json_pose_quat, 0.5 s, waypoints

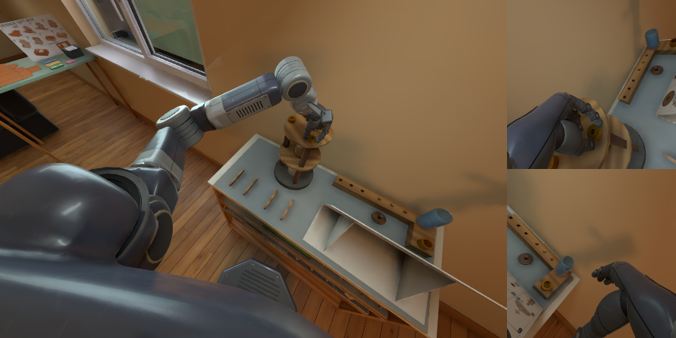R 392 -572 301, 0 0 -100, 100 0 0, 96, tips 15 -12 123, 21 106 124, 4 106 125, -13 107 122, -28 104 102. L 546 7 327, 0 0 -100, -74 67 0, 4, tips 0 -33 125, 29 -58 126, 7 -44 69, -10 -42 62, -21 -41 56. Base. Head 23 55. Camera 99 27 723, 53 23 -82, 39 -92 0
{"right": {"position": [0.392, -0.572, 0.301], "rotation": [0.001, -0.707, -0.707, 0.000], "gripper": 0.096, "thumb": [0.015, -0.012, 0.123], "index": [0.021, 0.106, 0.124], "middle": [0.004, 0.106, 0.125], "ring": [-0.013, 0.107, 0.122], "little": [-0.028, 0.104, 0.102]}, "left": {"position": [0.546, 0.007, 0.327], "rotation": [0.001, 0.407, -0.914, 0.000], "gripper": 0.004, "thumb": [0.000, -0.033, 0.125], "index": [0.029, -0.058, 0.126], "middle": [0.007, -0.044, 0.069], "ring": [-0.010, -0.042, 0.062], "little": [-0.021, -0.041, 0.056]}, "base": [0.000, 0.000, 0.000], "head": [0.403, 0.959]}

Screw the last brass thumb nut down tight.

{"right": {"position": [0.392, -0.572, 0.300], "rotation": [0.001, -0.707, -0.707, 0.001]}, "left": {"position": [0.547, 0.007, 0.325], "gripper": 0.017, "thumb": [0.015, -0.024, 0.125], "index": [0.016, -0.068, 0.126], "middle": [0.007, -0.045, 0.069], "ring": [-0.010, -0.042, 0.061]}}
